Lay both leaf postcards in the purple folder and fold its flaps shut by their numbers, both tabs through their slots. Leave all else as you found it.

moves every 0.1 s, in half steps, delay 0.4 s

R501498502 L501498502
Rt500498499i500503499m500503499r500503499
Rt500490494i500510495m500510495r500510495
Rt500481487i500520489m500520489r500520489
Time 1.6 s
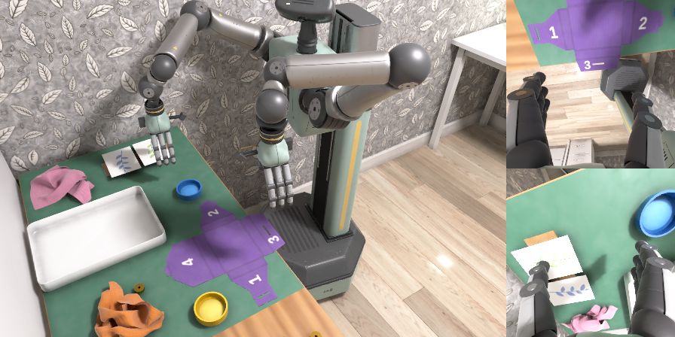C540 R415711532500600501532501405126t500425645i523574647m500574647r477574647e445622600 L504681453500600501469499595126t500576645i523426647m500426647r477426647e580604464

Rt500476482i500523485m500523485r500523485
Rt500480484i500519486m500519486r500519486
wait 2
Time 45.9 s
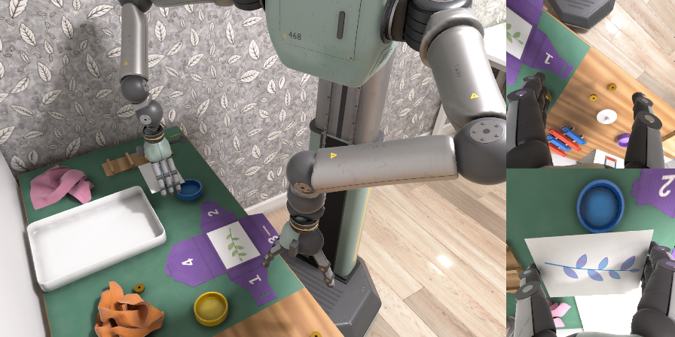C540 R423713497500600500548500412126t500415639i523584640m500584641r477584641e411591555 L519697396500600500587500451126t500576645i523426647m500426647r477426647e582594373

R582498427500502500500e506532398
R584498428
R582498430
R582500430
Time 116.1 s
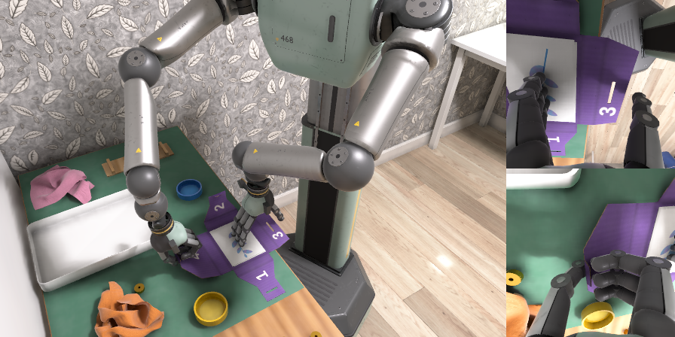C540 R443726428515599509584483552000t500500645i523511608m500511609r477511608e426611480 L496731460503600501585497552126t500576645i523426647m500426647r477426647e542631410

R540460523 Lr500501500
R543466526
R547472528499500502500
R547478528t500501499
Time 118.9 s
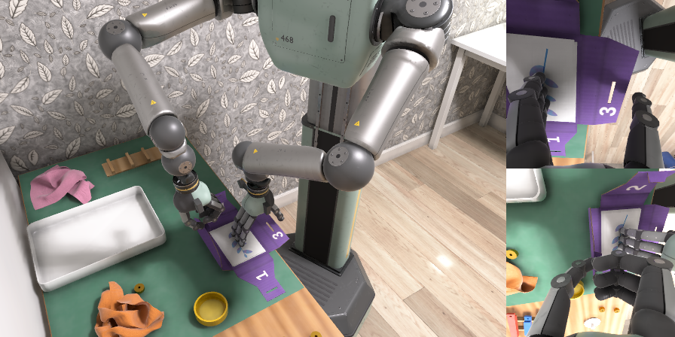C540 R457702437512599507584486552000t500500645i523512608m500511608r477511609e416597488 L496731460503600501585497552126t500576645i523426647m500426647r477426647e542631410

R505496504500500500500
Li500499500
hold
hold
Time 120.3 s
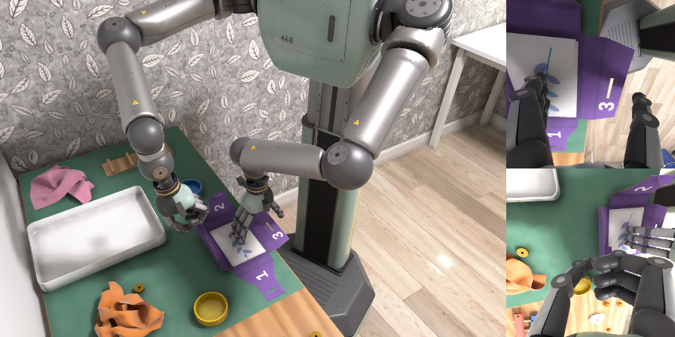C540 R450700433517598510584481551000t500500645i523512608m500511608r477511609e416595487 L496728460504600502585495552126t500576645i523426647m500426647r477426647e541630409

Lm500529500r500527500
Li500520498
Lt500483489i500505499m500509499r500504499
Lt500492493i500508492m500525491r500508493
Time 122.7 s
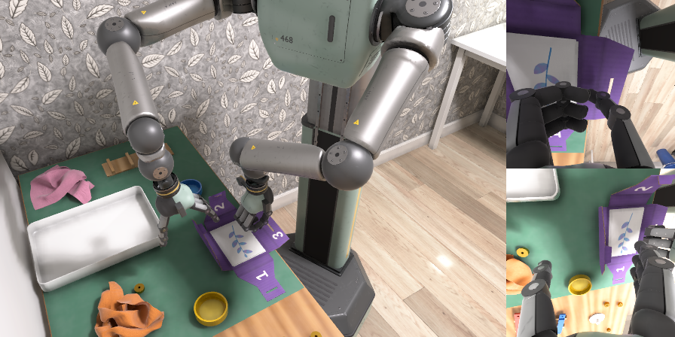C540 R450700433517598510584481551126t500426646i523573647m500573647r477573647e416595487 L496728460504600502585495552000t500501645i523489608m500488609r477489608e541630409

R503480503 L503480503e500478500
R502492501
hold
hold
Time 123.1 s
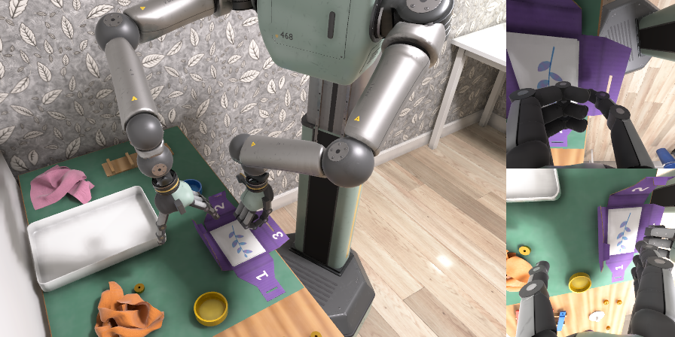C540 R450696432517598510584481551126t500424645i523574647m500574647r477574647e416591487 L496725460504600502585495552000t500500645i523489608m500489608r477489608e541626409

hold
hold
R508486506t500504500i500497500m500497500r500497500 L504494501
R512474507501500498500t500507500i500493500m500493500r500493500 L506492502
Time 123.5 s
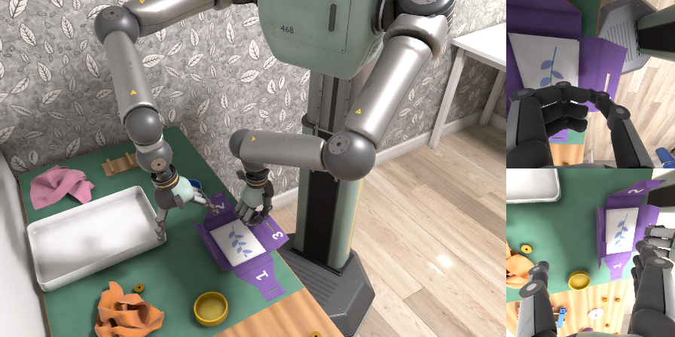C540 R450694433517598510584481551126t500424645i523574647m500574647r477574647e416589487 L497722460505600502585495552000t500500645i523489608m500489608r477489608e541624409

R515464507503500497500t500510500i500490500m500491500r500491500 L506488502
R518462510505500494500t500510499i500490499m500490499r500490499e499474494 L507486504499500502500
R525472513505500494500t500509499i500490499m500490499r500490499e501470496 L509486505499500504500
R536484520504500493500t500508500i500490500m500490500r500490500 L510488506
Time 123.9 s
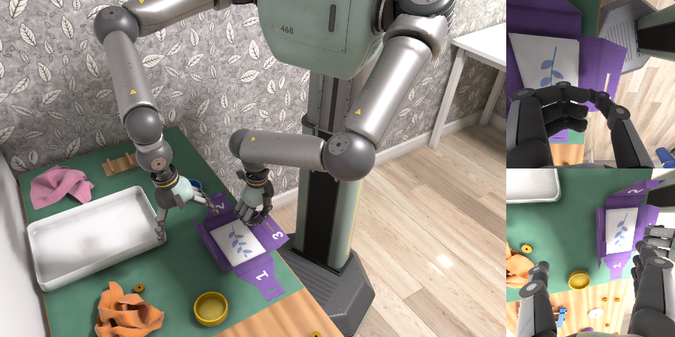C540 R451693433517598510584481551126t500425645i523573647m500573647r477573647e416588488 L497722460505600502585495552000t500500645i523489608m500489608r477489608e541624409

R544492526504500495500t500507500i500489500m500490500r500490500 L515492507499500502500
R548496530503500497500t500506500i500489500m500489500r500489500 L515494507497500503500
R551496532503498497500t500507500i500489500m500488500r500489500 L514496509
R551496532t500508500i500489500m500488500r500489500 L514496509497500503500
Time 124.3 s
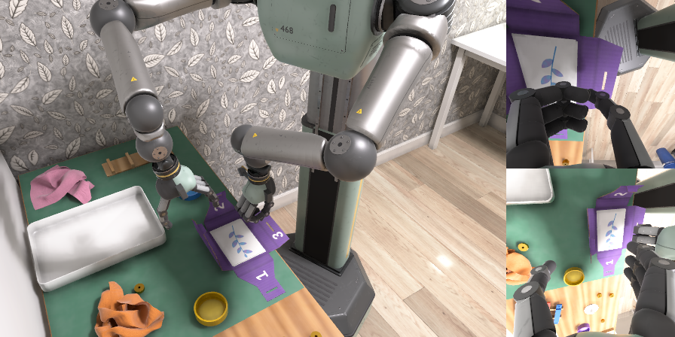C540 R454686435520597512583476551105t500437645i523560647m500560647r477560647e415583488 L498720461503600502585497552000t500500645i523489608m500489608r477489608e542623408

R551498532501500498500t500509500i500488500m500488500r500489500 L515496510497500503500
R548500530501500496500t500509500i500488500m500489500r500488500 L516498508499500504500
R544508526t500510500i500495500m500495500r500490500 L516498508499500504500
R537516521501500498500t500510500i500495500m500495500r500495500 L516498508497500503500
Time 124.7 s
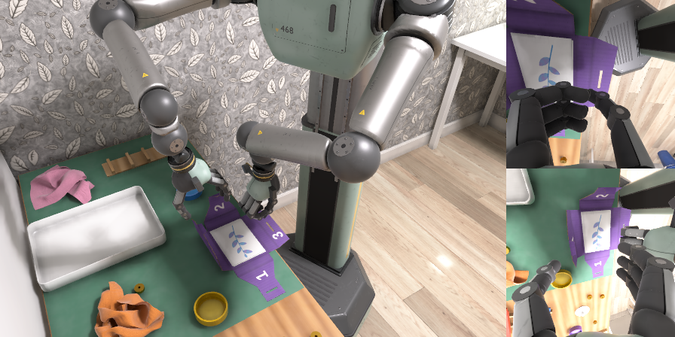C540 R464685441523596515582473551085t500444645i523547646m500547647r477548647e414584489 L500718462501600501585499552000t500500645i523489608m500489608r477489608e543623407

R530526517t500510500i500496500m500496500r500496500 L515498510497500503500
R521536512t500510500r500498500 L515498510499500504500
R514546509t500503500i500498500r500497500e511522491 L516498508499500504500
R509554505501500498500t500511498i500493499m500493499r500493499 L516500508497500503500
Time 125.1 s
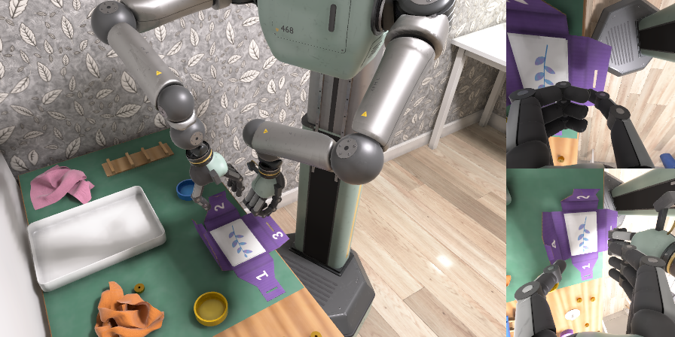C540 R474686447525596515581470550064t500453645i523535647m500535647r477535647e414587489 L503718464498600499585502552000t500500645i523489608m500489608r477489608e545624407

R506556502t500502500i500499500m500499500r500500499 L516500508497500503500
R505558504t500503500i500499500m500499500r500500499 L515498510499500504500
R505558504i500503500m500503500r500503500e514544502 L515500510499500504500
R505556504i500502500m500502500 L517500511497500503500
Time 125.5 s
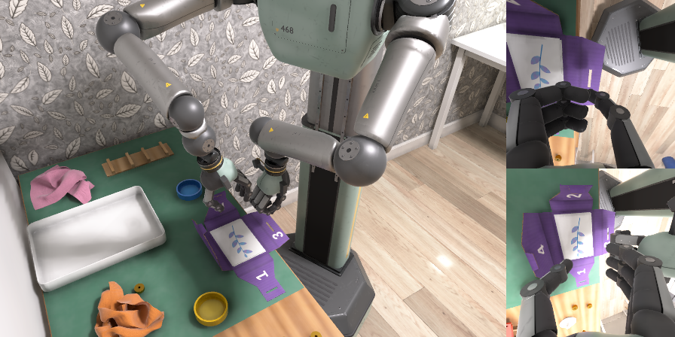C540 R479694450526595516581470550051t500463645i523531647m500532647r477531647e416592488 L506718465496600498585505552000t500500645i523489608m500489608r477489608e546625407

R505556504 L516500508497500503500
R505556504 L514502509497500503500
R505554504 L514502509497500503500
R505550504 L514502509497500503500
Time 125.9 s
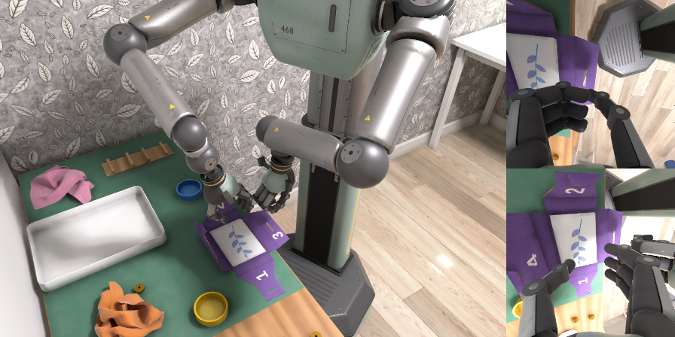C540 R480706451526595517581469550045t500467645i523529646m500529647r477530646e419600487 L509718467493600496585508552000t500500645i523489608m500489608r477489608e548627407

R504542501 L512504507499500504500
R503536503 L512508507
R502526501 L510510503499500502500e501502498
R503518503 L507512504e500502500
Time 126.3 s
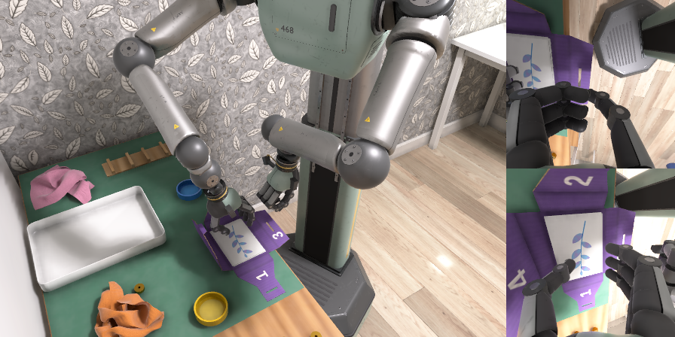C540 R480719451526595517581469550046t500467645i523531646m500531646r477530646e423608487 L512718469491599494585511552000t500500645i523489608m500489608r477489608e548628408

R502512501 L505510504499500502500
R502508501 L503506503
R503508503 L502502501
R503506503501500498500
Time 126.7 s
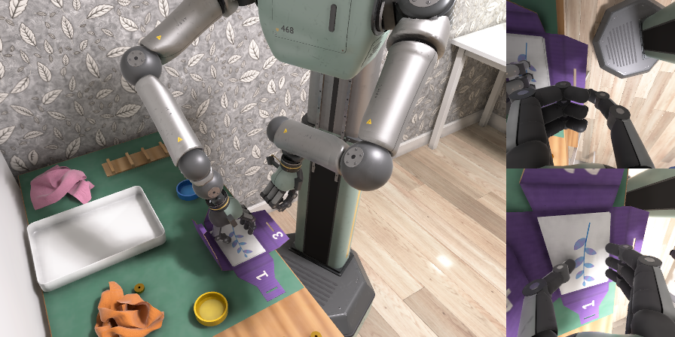C540 R481727451526595516581469550046t500467645i523531646m500531646r477530646e426613486 L514720470489599494585513552000t500500645i523489608m500489608r477489608e550629408

R505506504t500497501
Rt500496501
L502504501
Rt500495502 L501526498499500502500e530520504
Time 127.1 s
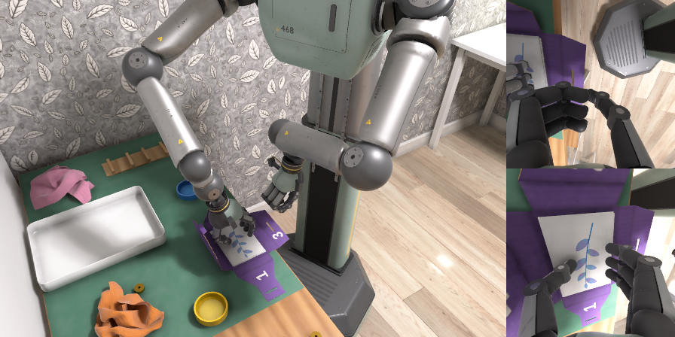C540 R480728451526595516581470550043t500470644i523531646m500531646r477530646e426614486 L514722471488599493585514552000t500500645i523489608m500489608r477489608e550630409

Rt500494502 L501552496499502502500e556538508
L504564495499504502500e553534508
Rt500494502 L499562494499504504500
Rt500494502 L489548491
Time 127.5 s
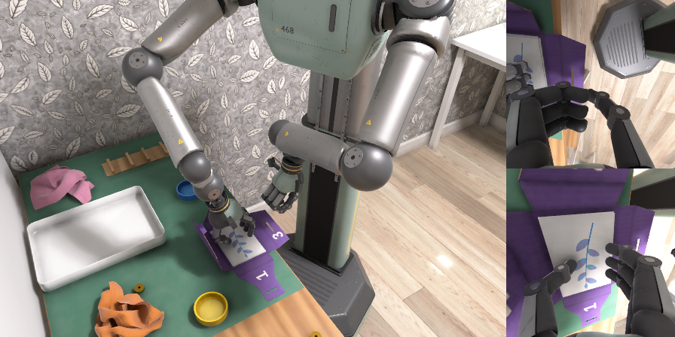C540 R481728451526595516581470550043t500470644i523531646m500531646r477530646e426614486 L514723470488599493585514552000t500500645i523489608m500489608r477489608e550630409

Rt500493502 L481532489499500504500
L475508487
L476490485497500503500
L485466490498500506500e495488488
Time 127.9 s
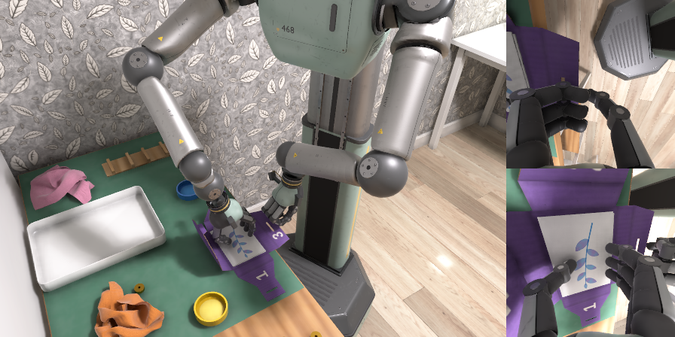C540 R481728451525595516581470550044t500469644i523531646m500531646r477530646e426613486 L514737469486599492585516550000t500500645i523489608m500489608r477489608e559637411

Rt500492502 L491450495495500509500e500486484
L490444494493500512500e503486484
Rt500492502 L484446492492500516500e502486486
L477452486490500518500e499484486
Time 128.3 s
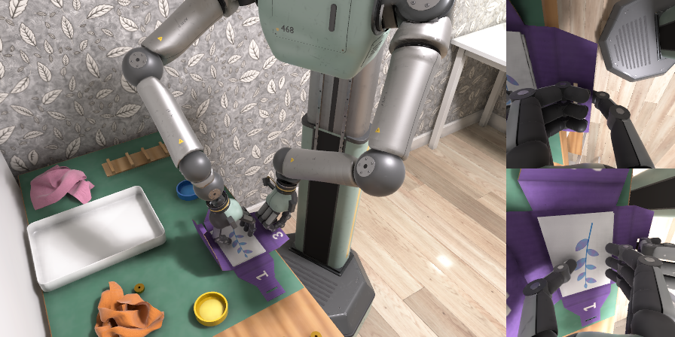C540 R481728451525595516581470550044t500469645i523531646m500531646r477530646e426613486 L509738466484598491585518549000t500500645i523489608m500489608r477489608e558636411

Rt500491501 L469458482489500517500e493482486
L463466479489500517500t500499499e483476486
L461474478492500516500
Rt500491502 L472476487496500507500
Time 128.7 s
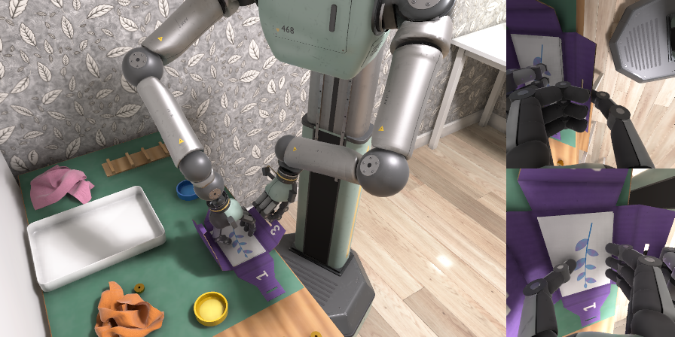C540 R481728451525595516581470550044t500469645i523531646m500531646r477530646e426613486 L506726464474596486583529548000t500501646i523489608m500489608r477489608e558633407

L490474497503500497500
L514468509505500491500t500498499e515522513
R502506504 L525462513505500491500e510524519
R500494503t500491502 L527468515502500494500t500498499e507524519
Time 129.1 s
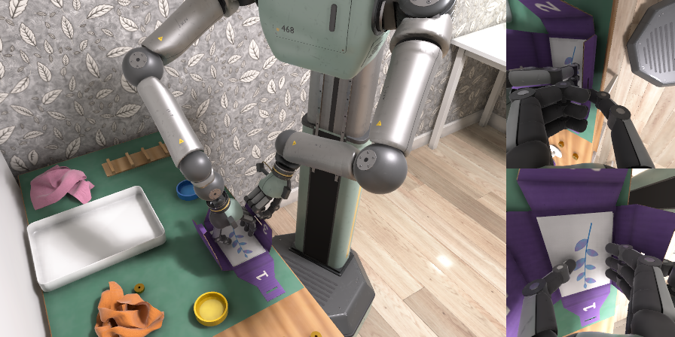C540 R481728451526595516581470550045t500468644i523531646m500531646r477530646e426613486 L497720459464591479579542546000t500501646i523489608m500489608r477489608e555628404

R500482503 L524482512501500496500t500499499e503520515
R502482501 L515490510t500501500e498510512
Rt500503499
R502496501t500506498 Lt500501501
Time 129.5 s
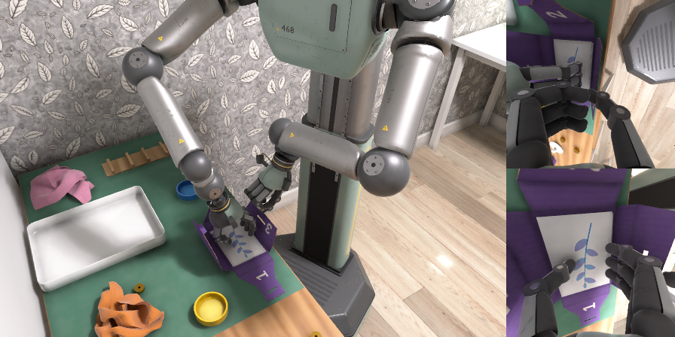C540 R481728451526595516581470550046t500467645i523531646m500531646r477530646e426613486 L500713461469593483581536547000t500500645i523489608m500489608r477489608e558632407

Rt500507498
hold
hold
Rt500501500
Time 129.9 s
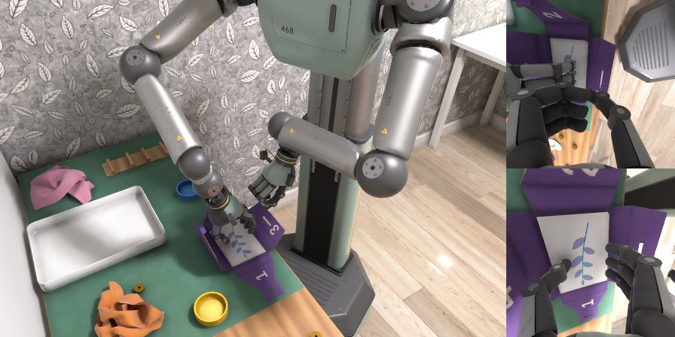C540 R481726451526595516581469550051t500462646i523531646m500531646r477530646e425612486 L503711462470594483581534547000t500500645i523489608m500489608r477489608e559635409

L502498504
hold
hold
hold
R500498503500510500500 L505500488500508497500
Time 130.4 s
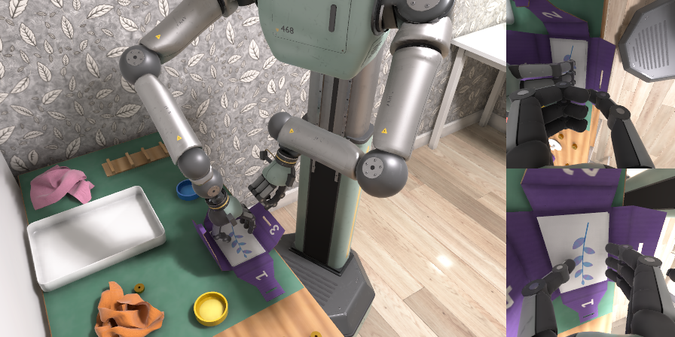C540 R481725451526595517581469550046t500467645i523531646m500531646r477530646e425612486 L503711462470594483581534547000t500500645i523489608m500489608r477489608e559635409

R499498504500522500500 L506500474498518496500
R499500504500534500500 L509498458498530496500
R497500503500544500500 L510498448499538494500
R496500507500548500500 L507500441499542494500
R496498507499548502500 L507500441499544494500
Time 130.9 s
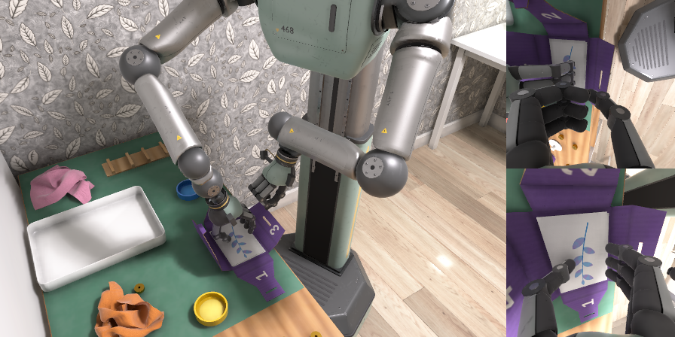C540 R481725452527595516582469548046t500467645i523531646m500531646r477530646e425612487 L503711462471594484583534545000t500500645i523489608m500489608r477489608e559634408

R498498509499548502500e483508543 L509498440498544493500e536438457
R498498506500548500500e484506541 L507498441498544493500e529444465
R498500506498548499500 L507500441498544493500e529452472
R498500506498548499500 L507502441498544493500e525456476
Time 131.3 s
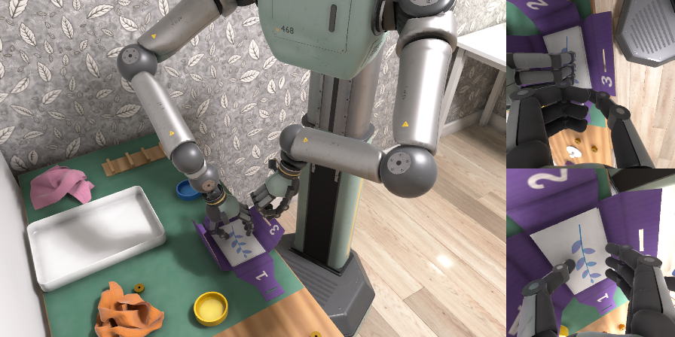C540 R480726452530595507593469521046t500467645i523531646m500531646r477530646e420615496 L504711451471595490593531522000t500500645i523489608m500489608r477489608e567622396

R498498509500548500500 L509502440498544493500e518458481
R498498506499548502500 L506500440498544493500e514462483
R498500506499548502500 L509502440498544493500e509466486
R499500507500548500500 L509502440497544495500e502466488
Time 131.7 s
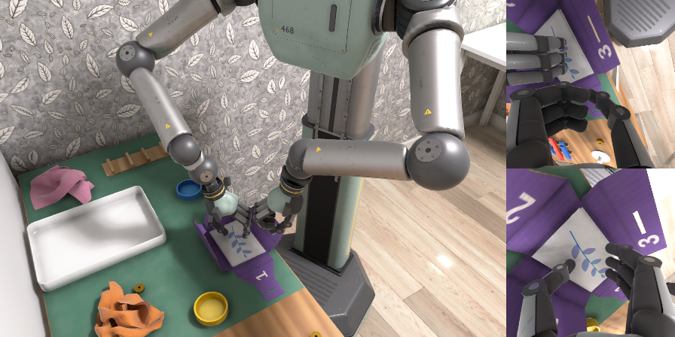C540 R479725453531595496594469487046t500467645i523531646m500531646r477530646e417617505 L506712438473596499596526490000t500500645i523489608m500489608r477489608e574611388

R498500506500546500500 L506500440497544495500
R498502506500544500500 L506500440498544493500
R499502507500544500500 L506504440498542493500
R501502506497540500500 L508510444498540493500
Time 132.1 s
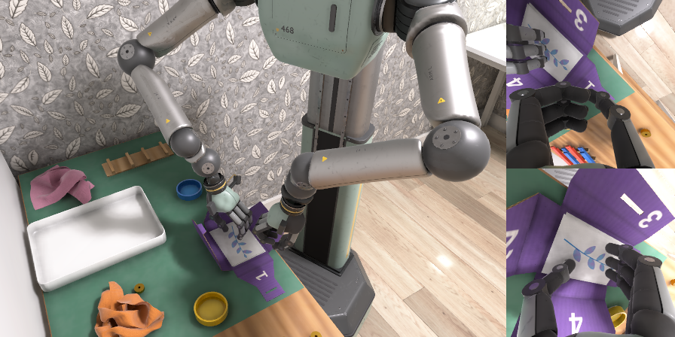C540 R479725454527595485583469454046t500467645i523531646m500531646r477530646e415620514 L507712425479598506589522459000t500500645i523489608m500489608r477489608e577602385

R499508504499534502500 L506520445498540493500
R499514504500526500500 L505532450497536495500
R502514501 L505540460498526496500
R502512501 L503538474500516497500
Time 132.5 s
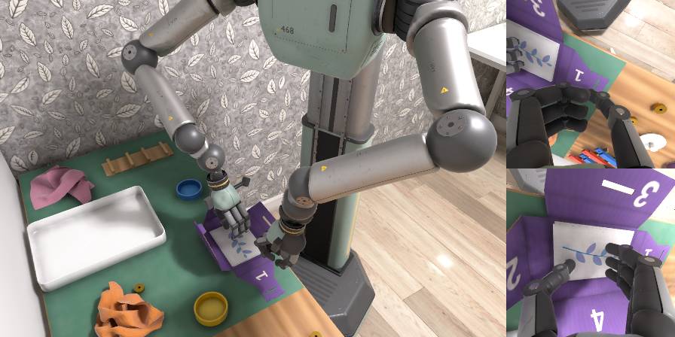C540 R478726455521595478563469428046t500467645i523531646m500531646r477530646e416623520 L509713411485598510572518433000t500500645i523489608m500489608r477489608e576596383

R502510501499500502500 L503524490498508499500
hold
hold
L500498500
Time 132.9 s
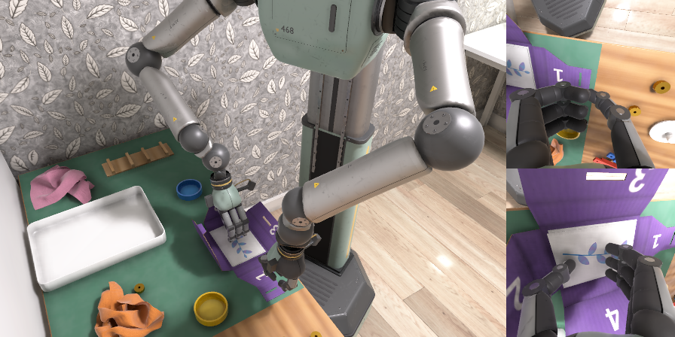C540 R478728455516595474548469418045t500468644i523531646m500531646r477530646e417625524 L510719401492599512553515416000t500500645i523489608m500489608r477489608e571597384

Rt500497502
hold
Rt500496502 L500498500
L498498499
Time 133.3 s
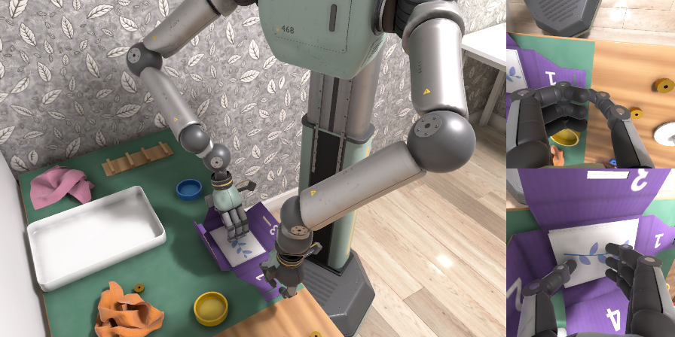C540 R478728455515595474548470417044t500469644i523531646m500531646r477530646e417626523 L510722399493599512550514415000t500500645i523489608m500489608r477489608e570598385

Rt500495502
hold
Rt500495502
Rt500495502
L499510502
R503506500t500494502 L494530501e480518509
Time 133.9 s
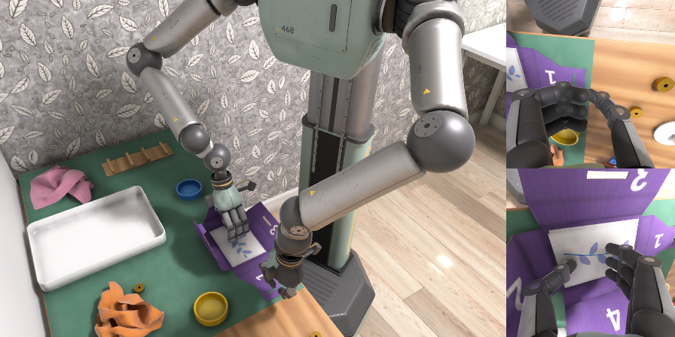C540 R478728455515595474548470417044t500469644i523531646m500531646r477530646e417626523 L510722399493599512550514415000t500500645i523489608m500489608r477489608e569598385

L493542502e471524513
L492540504500502500500e477530515
L493532502e487526513
Re498498499 L497524503e494524510
L502514501
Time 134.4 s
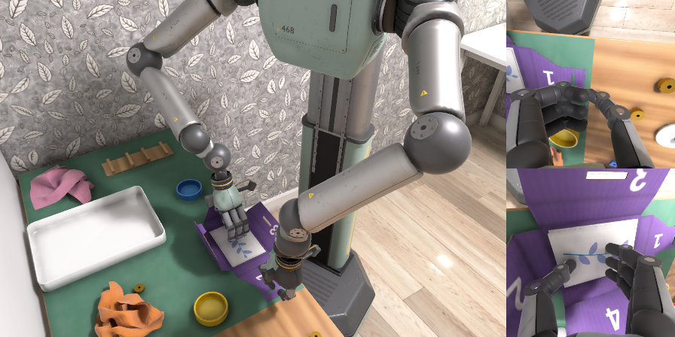C540 R478728455515595474548470417045t500468645i523531646m500531646r477530646e417626523 L509725399493599512550514415000t500500645i523489608m500489608r477489608e568600385

hold
Rt500495501 L502506504
Lt500503502
hold
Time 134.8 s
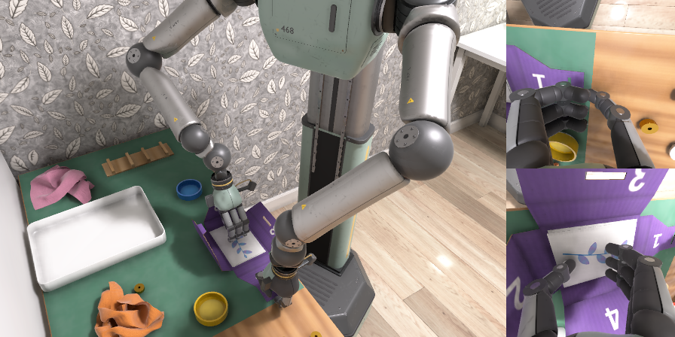C540 R478728455515595474548470417045t500468645i523531646m500531646r477530646e417625523 L508732399493599512550514414000t500499644i523489608m500489608r477489608e564605388

L499504507t500504503
L497502513
Rt500496500 L493500518t500505503
L492502519
R500508503 L493500518
L497498513t500504502
